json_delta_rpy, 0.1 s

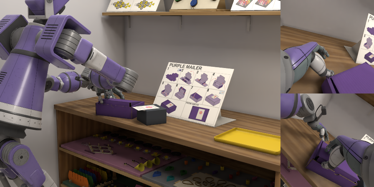R 504 88 88, 27 7 -96, 93 25 28, 39, tips 15 20 125, 24 74 125, 6 73 125, -10 41 66. L 665 145 49, 9 -76 -64, -99 -12 0, 55, tips 16 -12 125, 24 -82 126, 6 -82 125, -10 -40 66. Base. Camera -907 -1416 524, 73 65 -19, 66 -75 0

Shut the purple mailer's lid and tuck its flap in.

{"right": {"position": {"x": 0.2, "y": 0.1, "z": -1.8}, "rotation": {"roll": -1.1, "pitch": 3.9, "yaw": 0.0}, "grip": 0.37}, "left": {"grip": 0.61}}
